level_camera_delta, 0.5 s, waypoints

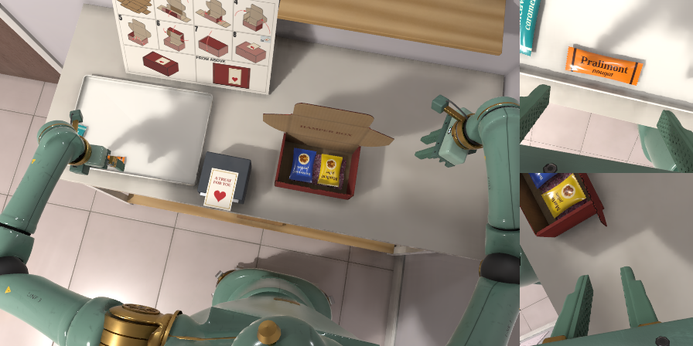R 366 911 260, -29 95 5, 44 8 90, 29. L -425 1046 257, 0 100 2, 99 0 -15, 108. Base. Camera 1923, -1 98 22, 100 1 0

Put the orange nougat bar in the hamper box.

R500500500 L495549521500499500500 B500500500
